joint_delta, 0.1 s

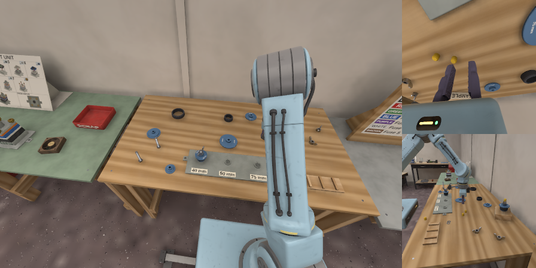R joints -21 39 -35 108 18 51 -38, 546 -33 70, -1 1 -100, 12 99 1, 26. Torso joints 508. Base. Camera 18 194 652, 65 8 -76, 12 -99 0

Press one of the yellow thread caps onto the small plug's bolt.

R559520530473490495419500 B500500500
